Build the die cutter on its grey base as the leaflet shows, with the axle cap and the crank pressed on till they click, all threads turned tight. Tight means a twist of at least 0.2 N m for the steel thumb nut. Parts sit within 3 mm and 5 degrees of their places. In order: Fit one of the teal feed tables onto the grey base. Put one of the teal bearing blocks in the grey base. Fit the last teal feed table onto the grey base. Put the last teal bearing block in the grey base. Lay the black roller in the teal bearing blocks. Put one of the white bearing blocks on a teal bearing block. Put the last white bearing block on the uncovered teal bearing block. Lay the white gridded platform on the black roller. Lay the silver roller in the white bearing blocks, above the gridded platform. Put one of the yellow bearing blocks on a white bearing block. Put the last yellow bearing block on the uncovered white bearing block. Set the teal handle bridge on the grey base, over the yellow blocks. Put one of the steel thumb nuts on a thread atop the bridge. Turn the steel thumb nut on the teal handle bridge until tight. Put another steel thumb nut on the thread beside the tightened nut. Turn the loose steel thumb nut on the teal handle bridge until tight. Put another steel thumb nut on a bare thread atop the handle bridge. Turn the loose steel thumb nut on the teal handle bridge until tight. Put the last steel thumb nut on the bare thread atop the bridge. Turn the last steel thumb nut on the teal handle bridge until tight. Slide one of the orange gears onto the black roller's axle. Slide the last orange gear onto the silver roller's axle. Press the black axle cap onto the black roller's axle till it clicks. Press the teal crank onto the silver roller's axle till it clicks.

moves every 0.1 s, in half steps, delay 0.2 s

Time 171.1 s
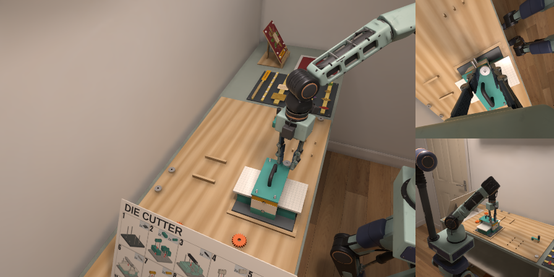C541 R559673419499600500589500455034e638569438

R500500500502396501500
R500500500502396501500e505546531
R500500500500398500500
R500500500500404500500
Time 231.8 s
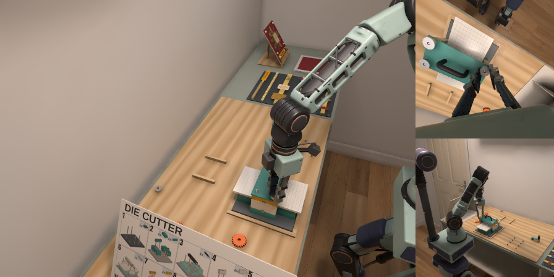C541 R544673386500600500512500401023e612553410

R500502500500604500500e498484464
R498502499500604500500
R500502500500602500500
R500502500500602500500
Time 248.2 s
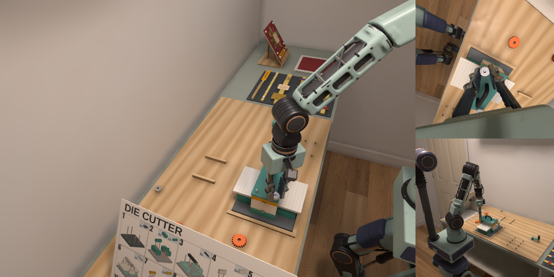C541 R544673386499600500401499488023e611547394

R499502502500604500500
R500502500501604498500e495498481
R500502500501604498500
R500502500500580500500
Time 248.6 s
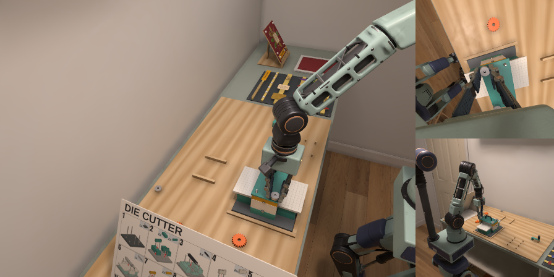C541 R543673386499600500422499562023e610546389

R500502500500540500500
hold
hold
R500502500500500500511
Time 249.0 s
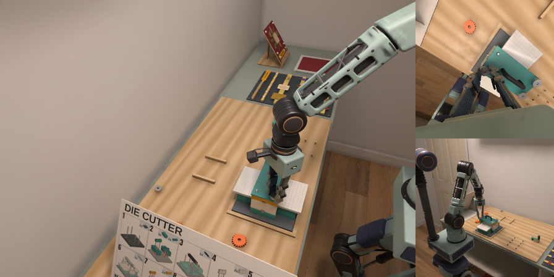C541 R543673386499600500459499591023e610545387

hold
hold
hold
R502500501500492500500
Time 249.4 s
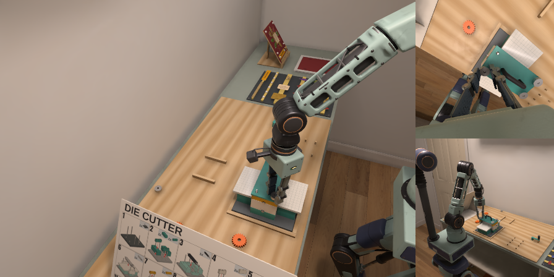C541 R543673386499600500459499591035e610545387

R500500500500456500500
R500500500500418500500
R500500500500400500500e503506527
R500500500500396500500
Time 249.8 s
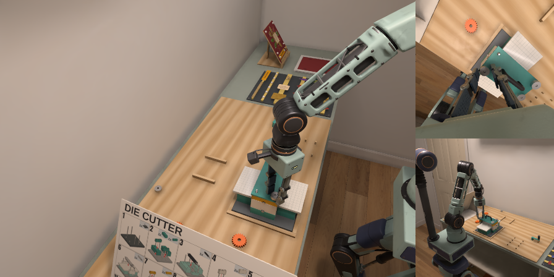C541 R543673386499600500439499579034e610546388

R500500500500394500500
R500500500500396500500
R500500500500398500500e502510532
R500500500500396500500
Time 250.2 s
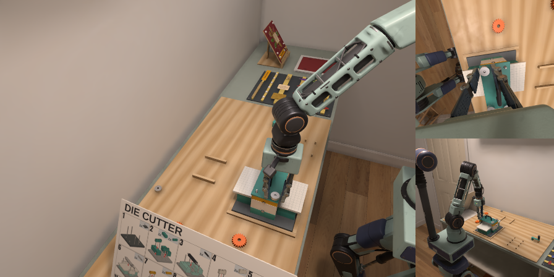C541 R543673386499600500401499513034e611547394

R500500500500398500500
R500500500500398500500
R500500500500396500500e502516540
R500500500501396498500
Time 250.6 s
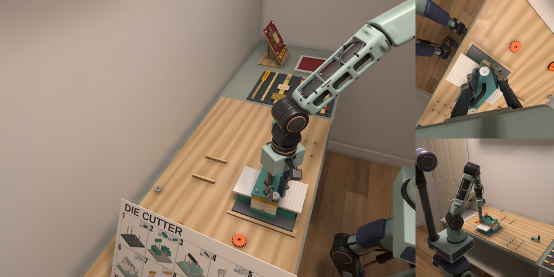C541 R543673386499600500420500440034e612549400

R499500502500396500500
R500500500500396500500e501522545
R502500501500396500500
R500500500500398500500
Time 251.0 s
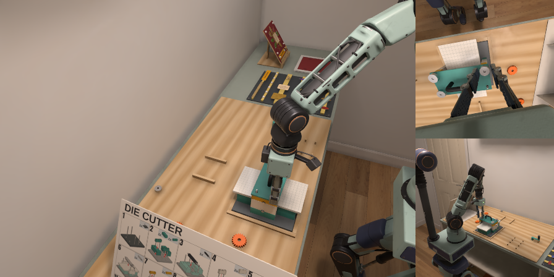C541 R543673386499600500487500401034e612553410

R500500500500396500500e498532547
R500500500500396500500
R500502500500398500500
R500502500501396498500e495538544
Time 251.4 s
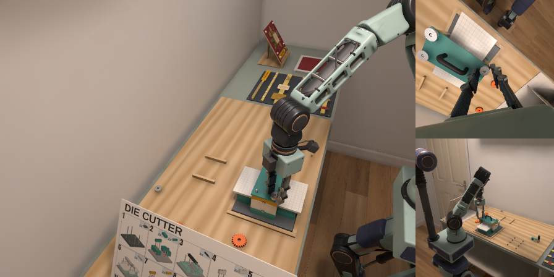C541 R543673386499600500561501421034e612559420

R500500500501396498500
R499500502500396500500e498542543
R500500500500396500500
R500500500500398500500
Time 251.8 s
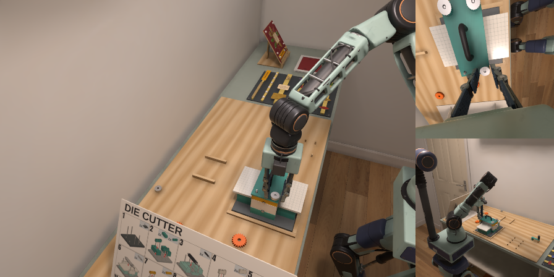C541 R543673386500600500599500487034e612568429

R500500500500396500500e495544536
R500500500500396500500
R500500500500398500500
R500500500500404500500e495540525
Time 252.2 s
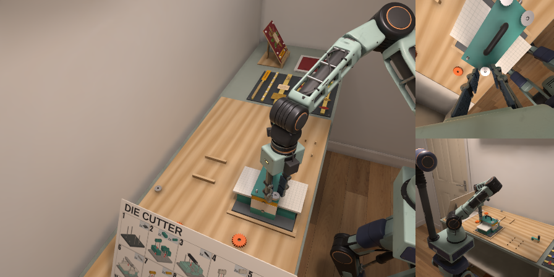C541 R543673386500600500580500561034e610577437

R502500501500440500500
R500500500500478500500
hold
R500502500500500500466
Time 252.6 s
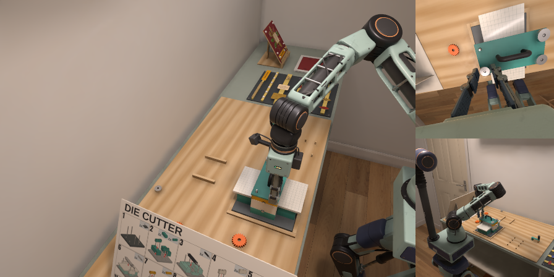C541 R543673386500600500535500594035e610583440

hold
R500500500
hold
hold
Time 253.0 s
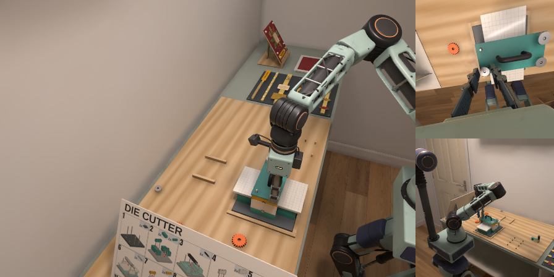C541 R543673386500600500534500594024e610583440

hold
R500500500500508500500
R500500500500544500500
R500500500500582500500e505466480
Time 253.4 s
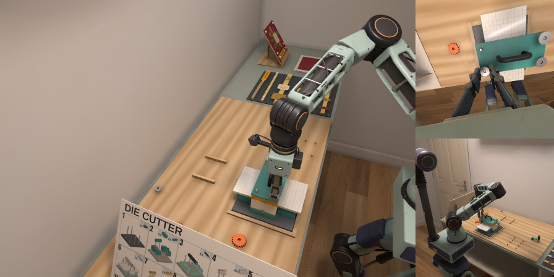C541 R543673386500600500535500594023e610583440

R500500500500600500500
R500500500500604500500e506460471
R500500500500602500500
R501500498500604500500e502460464
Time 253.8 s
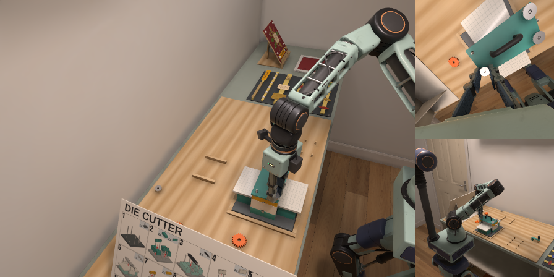C541 R543673386500600500582500557023e611574435

R499500497500604500500
R499500497500604500500
R498500499500604500500e501462459
R498500499500604500500
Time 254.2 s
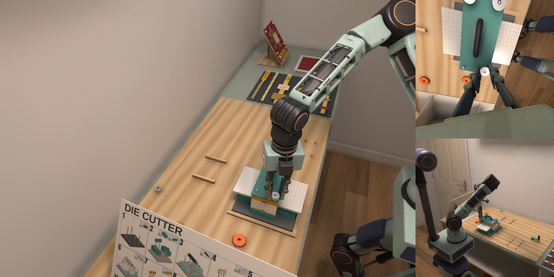C541 R544673386499600500598501482023e612565427

R498500499500604500500
R498500499500604500500e499468455
R498500499500604500500
R498500499500604500500
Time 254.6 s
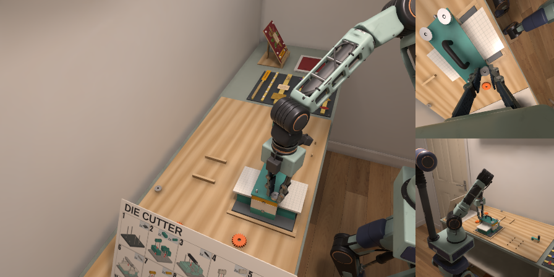C541 R544673386499600500557501418023e612557417

R498500499500604500500e497478459
R498500499500604500500
R497502501500604500500
R497502501500602500500
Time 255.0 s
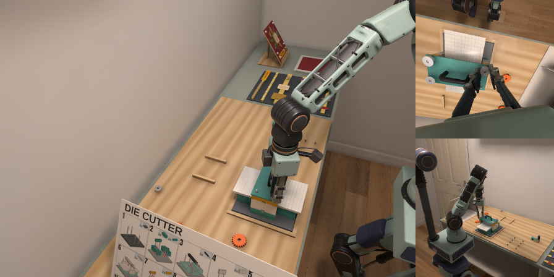C541 R544673386499600500482500402023e612552407

R497502501500604500500e497488466
R497502501500602500500
R497502501500604500500
R499502502500604500500
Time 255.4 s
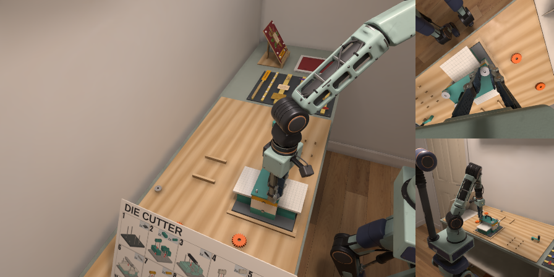C541 R544673386500600500418500443023e611549399

R499502502500604500500e497492473
R499502502500602500500
R499502502500604500500
R499502502500602500500
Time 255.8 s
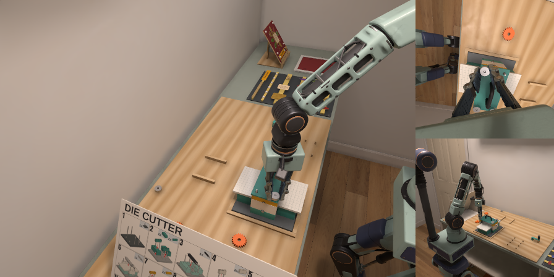C541 R544673386499600500402500518023e611547392

R500502500501604498500e497496482
R500502500501596498500
R500502500500560500500
R500502500500522500500
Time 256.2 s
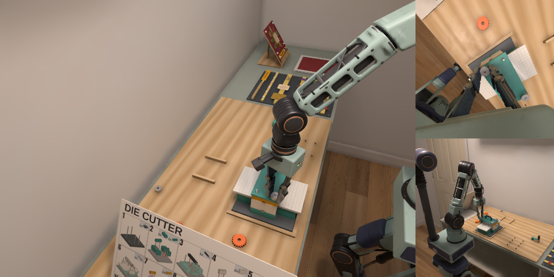C541 R543673386499600500442500581023e610546388

hold
hold
R500502500500500500511
hold
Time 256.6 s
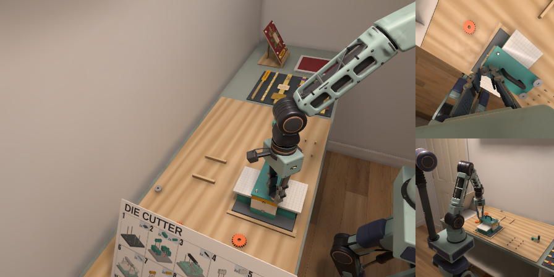C541 R543673386499600500458500591023e610545387

hold
hold
R502500501500492500500
R500500500500456500500
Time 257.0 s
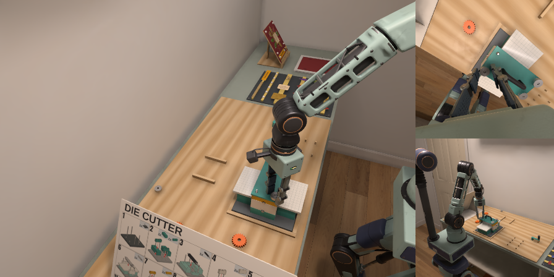C541 R543673386499600500458500591035e610546387

R500498500500416500500
R500500500500398500500
R500500500500398500500e502506529
R500500500500396500500
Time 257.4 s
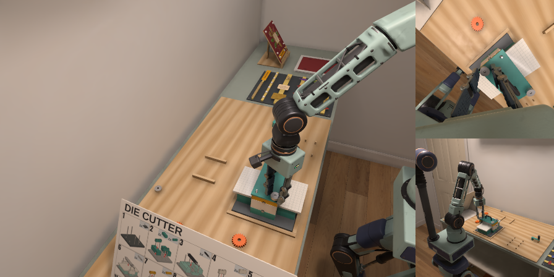C541 R543673386499600500424499565034e610546390

R499500502500396500500
R500500500500396500500
R500500500500396500500e504510533
R502500501500396500500
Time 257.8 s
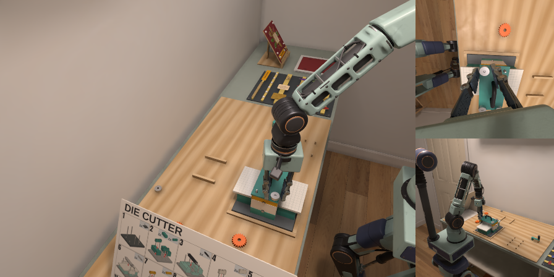C541 R543673386499600500400500493034e611547395

R500500500500396500500
R500500500500398500500e503516539
R500500500500396500500
R499500502500396500500
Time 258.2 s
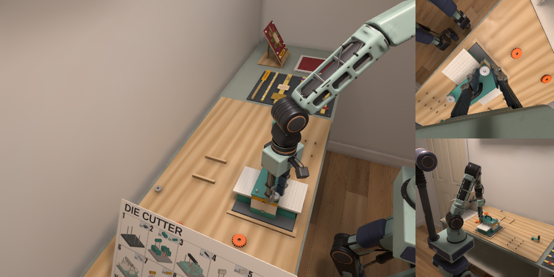C541 R543673386499600500435500424034e612550403

R500500500500396500500e500522544
R500500500500396500500
R502500501500396500500e499528548
R501500498500398500500
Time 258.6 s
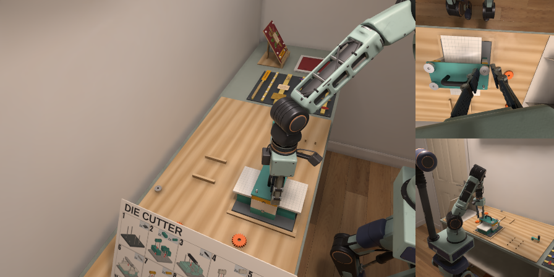C541 R543673386499600500508500400035e612555413

R500500500500398500500
R500500500500396500500e497538545
R500500500500396500500
R499502502500398500500e495542544
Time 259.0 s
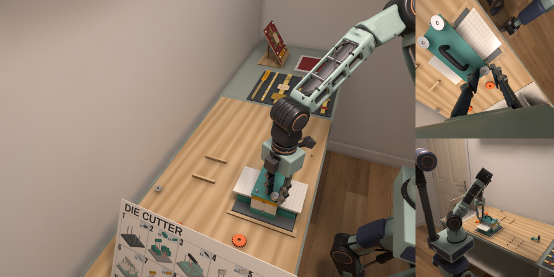C541 R544673386499600500576500435034e612562423

R500500500502396501500
R500500500502396501500e494542538
R500500500501396498500
R500502500501396498500
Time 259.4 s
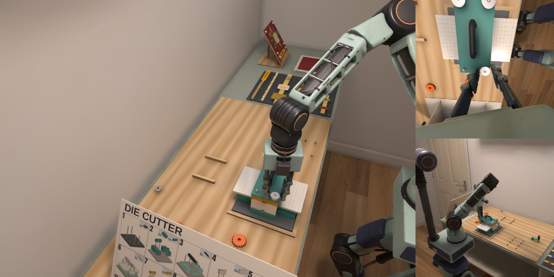C541 R543673386499600500600501507035e612570432

R500500500500396500500e495544532
R501500498500396500500
R500500500500404500500
R500500500500440500500
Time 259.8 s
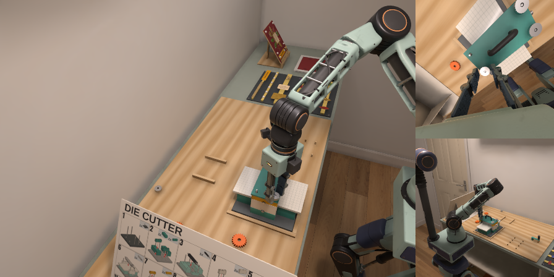C541 R543673386500600500565500576035e610580438

R502500501500480500500
hold
R500500500500502500466
hold
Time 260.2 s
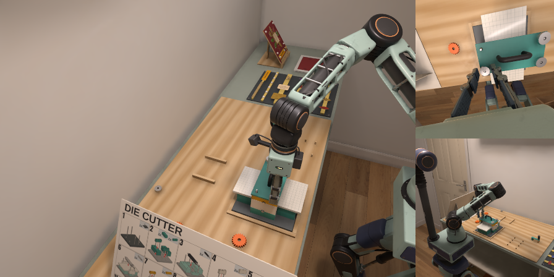C541 R544673386499600500533500594035e610582440

hold
hold
hold
hold
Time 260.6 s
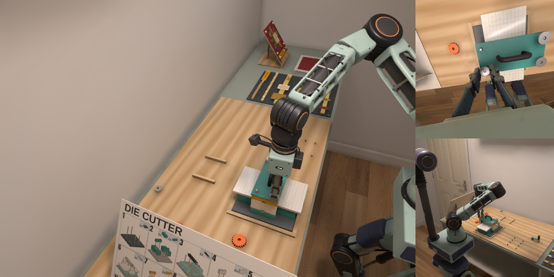C541 R543673386499600500534500594024e610582440

R500500500500506500500e499504502
R500500500500542500500e500490493
R500502500500580500500
R500502500500598500500
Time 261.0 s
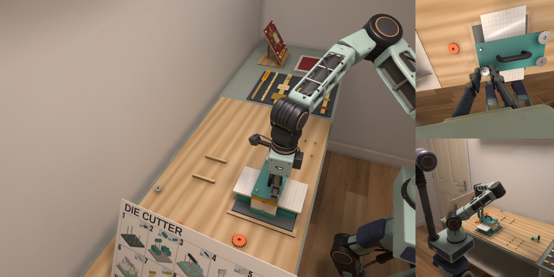C541 R543673386499600500540500592023e610581440

R500502500500600500500e505460473
R500502500500600500500
R500502500500600500500
R500502500500602500500e502462464
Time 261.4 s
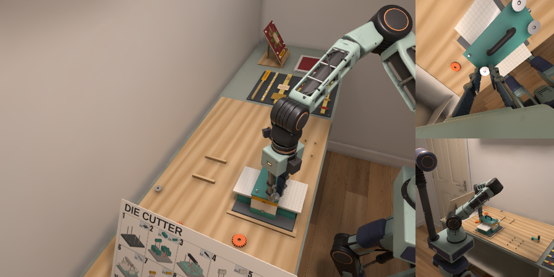C541 R544673386499600500590500543023e611572434

R498502499500602500500
R498502499500600500500
R498502499500600500500e501466459
R498502499500602500500
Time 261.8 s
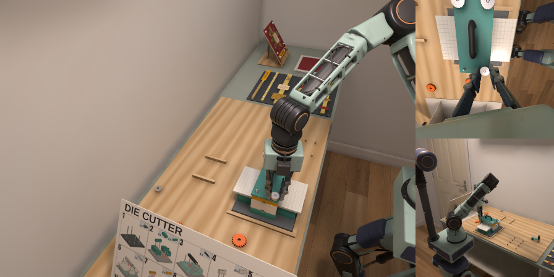C541 R544673386499600500595501468023e612564425

R498502499500600500500
R498502499500600500500e499470458
R498502499500600500500
R498502499500602500500
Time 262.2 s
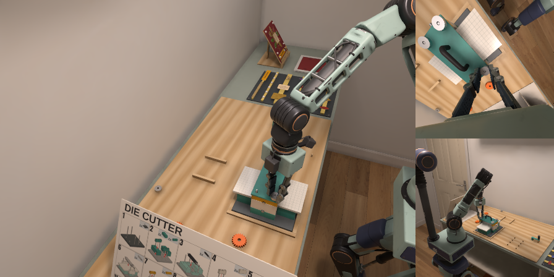C541 R544673386499600500547500412023e612556416

R498502499500600500500e497480459
R498502499500600500500
R498502499500602500500
R498502499500600500500e495486465
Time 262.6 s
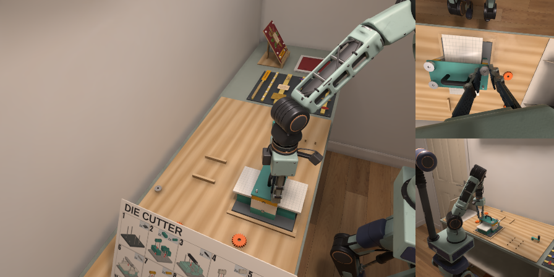C541 R544673386500600500472500404023e612551406

R497502501500592500500
R497502501500558500500
R497502501500522500500
hold
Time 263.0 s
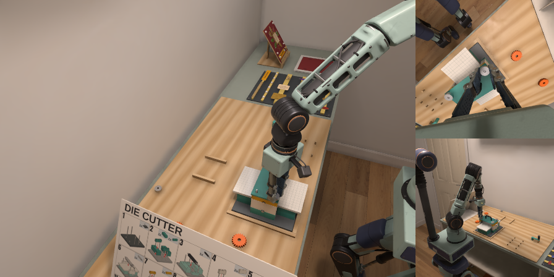C541 R544673386500600500417500444023e612549400

hold
R500502500500540500500
R500502500500580500500
R500502500500590500500e497494477
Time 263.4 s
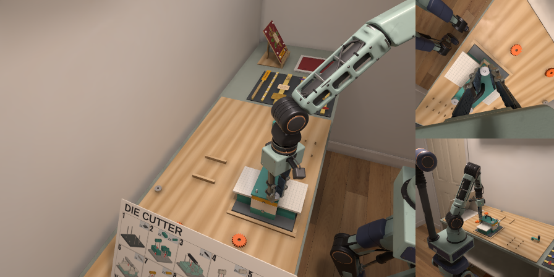C541 R544673386500600500413500451023e611548398

R500502500500586500500
R500502500500578500500
R500502500501570498500
R500502500501544498500
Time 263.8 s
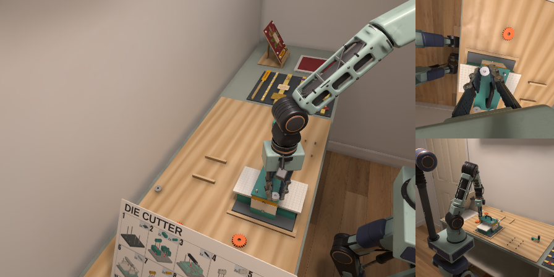C541 R544673386499600500401499513024e611547393

hold
hold
R500502500500502500510
R500502500500502500509
